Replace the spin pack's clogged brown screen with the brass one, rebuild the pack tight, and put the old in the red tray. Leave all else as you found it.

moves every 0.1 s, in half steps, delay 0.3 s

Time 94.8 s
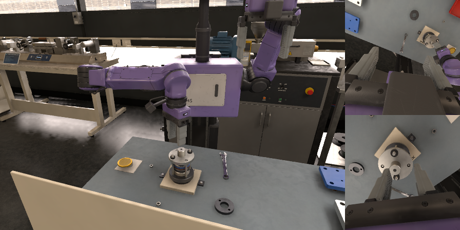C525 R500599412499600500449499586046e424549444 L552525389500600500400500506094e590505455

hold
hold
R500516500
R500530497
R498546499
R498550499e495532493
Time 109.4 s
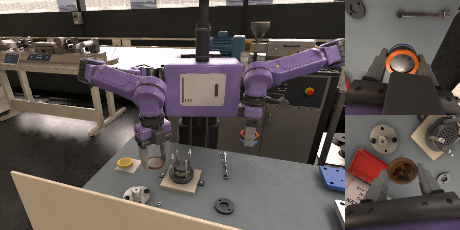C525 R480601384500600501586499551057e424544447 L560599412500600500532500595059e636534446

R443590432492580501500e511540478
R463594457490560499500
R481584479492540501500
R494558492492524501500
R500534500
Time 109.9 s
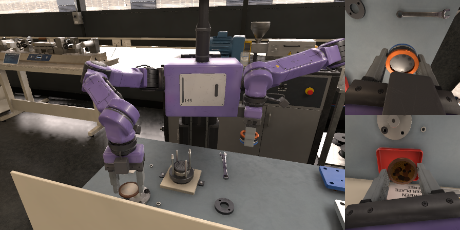C525 R463613365500600498600500490057e428549442 L560599412500600500532500595059e636534446

R502514501
hold
hold
R500500500
R500502500
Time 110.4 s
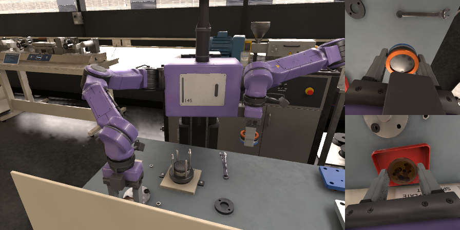C525 R462621364499600495598499480057e427551442 L560599412500600500532500595059e636534446

R498512493500502500500
R496524489500504500500
R495536485
R496542486500504500500
R497544492
R497542495
R498540499e501522496
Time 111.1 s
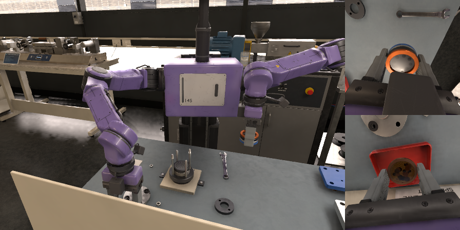C525 R462624362499600495598499478057e429553440 L560599412500600500532500595059e636534446

R500538500e500522497
R500536500e498522499
R500532500
R500522500
hold
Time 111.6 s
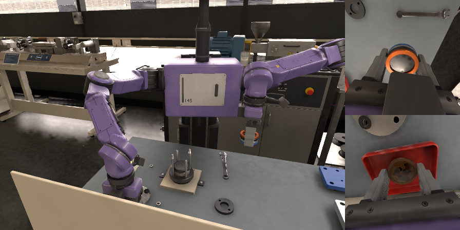C525 R462632361499600495597500477057e430557439 L560599412500600500532500595059e636534446

hold
hold
hold
R500500500500500500515
hold
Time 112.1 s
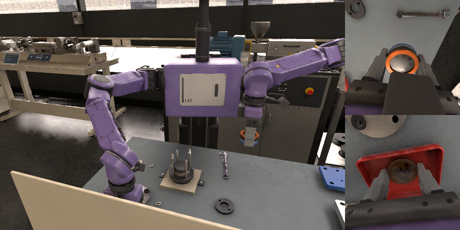C525 R462637361499600495597499477057e430559438 L560599412500600500532500595059e636534446

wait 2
R500490500
R500476500
R500454500
R500434503503498500500
R498418511506486500500
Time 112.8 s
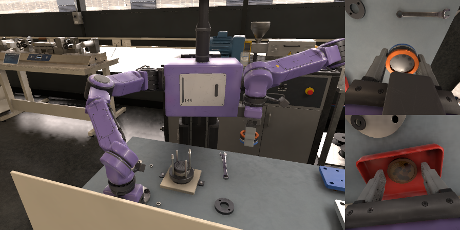C525 R462637361499600495597500477072e430559438 L560599412500600500532500595059e636534446

R495408530508470499500e480466520
R487420560510452501500e455470540
R480448594507436501500e428482559
R475476621504428501500e411490579
R471492634503422500500e403502593
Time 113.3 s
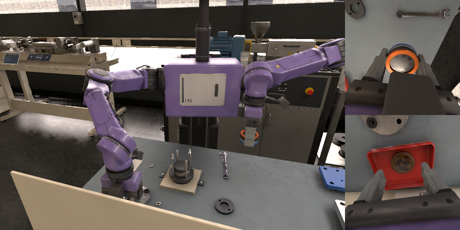C525 R461624362500600497598500483072e429553440 L560599412500600500532500595059e636534446

R472498640503422500500e408516597
R472500642503420500500
R472500642502420501500
R472502642502420501500
R472502642500422500500
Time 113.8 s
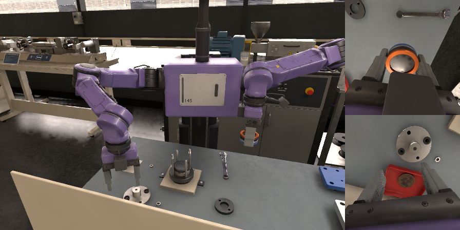C525 R456618386500600500594500534072e410553458 L560599412500600500532500595059e636534446

R472502642503422500500
R474502637503424500500
R476502628503428500500
R480506605503440500500
R485516575502454501500
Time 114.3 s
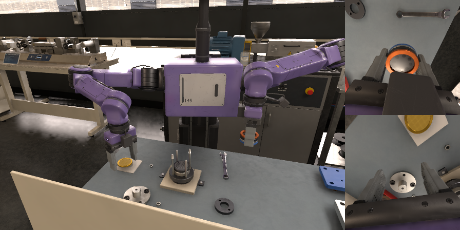C525 R451618411500600499568501573072e399558477 L560599412500600500532500595059e636534446

R492520543502468501500
hold
R499508507
R500502503
hold
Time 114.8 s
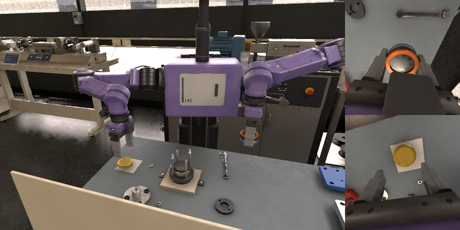C525 R447620430500600499533501594072e395566496 L560599412500600500532500595059e636534446

hold
R497512503500500500504
R495526503
R492542506
R491550508
R493552508
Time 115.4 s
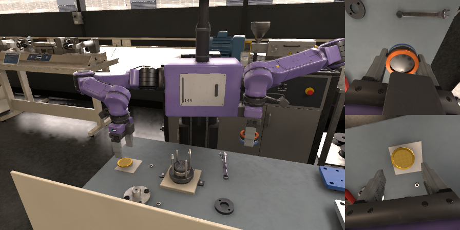C525 R447621431500600500531500595072e395566496 L560599412500600500532500595059e636534446

R496548505
R499542502
R500534500
R499522502
R499512502
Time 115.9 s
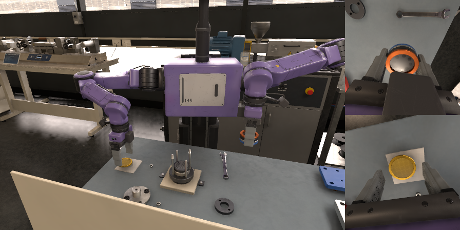C525 R446630432500600500532500595076e395568498 L560599412500600500532500595059e636534446

hold
hold
hold
R500500500500500500460
R500500500500500500460
R500500500500500500460
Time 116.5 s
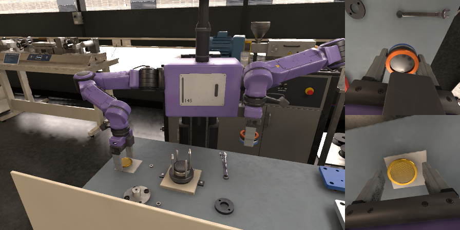C525 R446634432500600500531500595076e395569498 L560599412500600500532500595059e636534446

R500498500500500500490
R500496500500500500490
R500484500500500500490
R500468500
R502440501
R502414501
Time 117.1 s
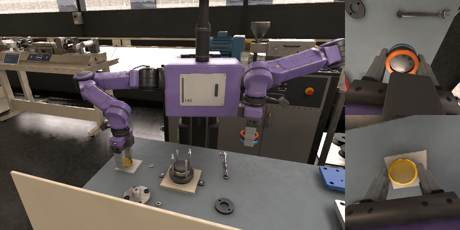C525 R446634432500600500531500595057e395569497 L560599412500600500532500595059e636534446

R504390501
R510376498
R530380489
R557392478
R587424467e520436398
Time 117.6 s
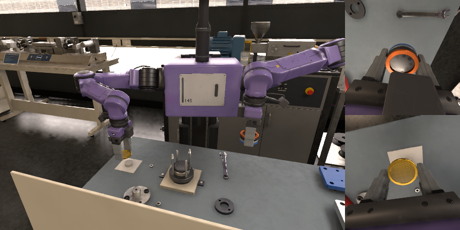C525 R446622432500600499532501595057e395568498 L560599412500600500532500595059e636534446

R609452457e531432382
R624480454501500498500
R630492451
R630498451
R630500451
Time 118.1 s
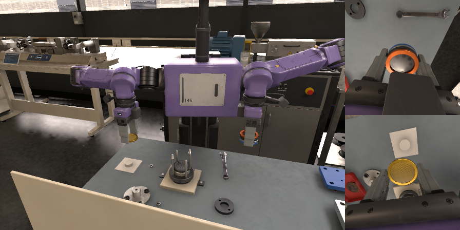C525 R457603427499600500532500595057e397558485 L560599412500600500532500595059e636534446

R630500451e586460389
R630500451e592470394
R622500455
R608504458
R576514471
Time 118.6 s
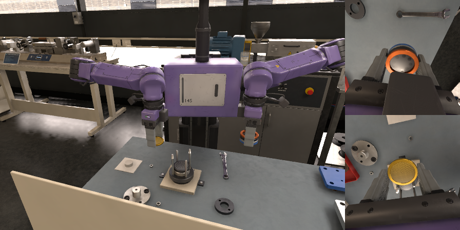C525 R482602418499600501532500595057e410546460 L560599412500600500532500595059e636534446

R545522481
R519522493
hold
hold
hold
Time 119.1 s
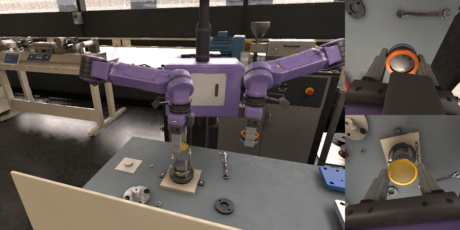C525 R501604411499600501532500595057e426542446 L560599412500600500532500595059e636534446

hold
R500508500
R498516499
R498526499
R500528500
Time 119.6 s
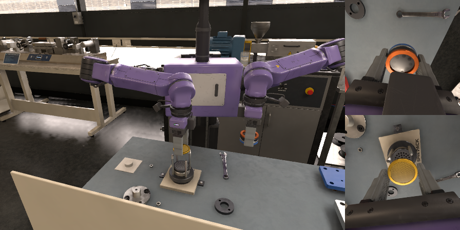C525 R502605410500600500532500595057e426543445 L560599412500600500532500595059e636534446

R500530503e497522495
R500530503
R499536502
R498540499
R500544500
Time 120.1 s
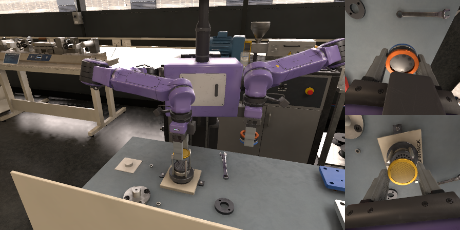C525 R502610410500600500532500595057e426545444 L560599412500600500532500595059e636534446

R500544500
R502538501
R500530500
R499520502
R499510502
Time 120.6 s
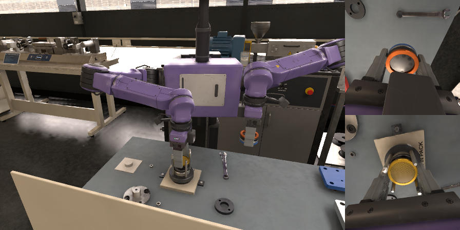C525 R502618410500600500532500595057e426549443 L560599412500600500532500595059e636534446

hold
hold
R500500500500500500513
hold
hold
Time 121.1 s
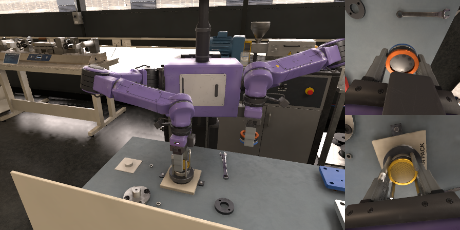C525 R502622410500600500532500595057e426551442 L560599412500600500532500595059e636534446

hold
R502496501
R502484501
R502468501e496490505 L499498502
R499446502e495480509 L486498501
R499428502e495472512 L470498501
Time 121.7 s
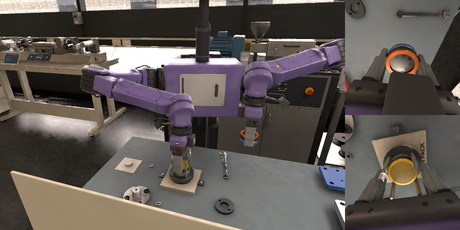C525 R502622410500600500532500595070e426551442 L560599412500600500532500595059e636534446

R497414500500498500500 L443500498
R488412495500492500500 L420502497
R459430477500478500500 L399502497e414482449
R425456459500462500500 L385504498
R395480444500450500500e447532534 L378504497
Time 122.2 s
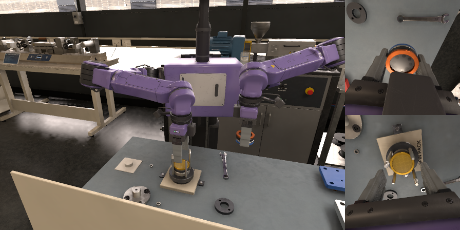C525 R502610410500600500531500595070e426547444 L555599411500600500532500595059e633533444

R381496436500444500500e444546534 L372504498
R376504435500442500500e447552534 L372504498
R376514435500440500500 L374502499
R386536439499440502500 L375504498
R398560446499440502500 L378502497
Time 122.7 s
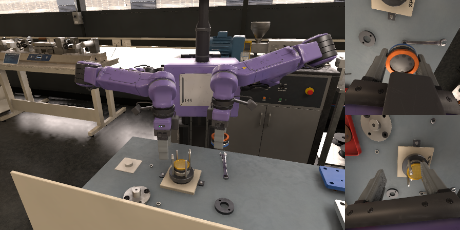C525 R486602401500600500504500600070e419547450 L533600411501600500532500595059e614529435

R426584460499448502500 L386508497e391516485
R451596474500458500500 L401512499
R476586487499470502500 L432520499
R491566495499480502500 L463526500
R500538500 L487522499
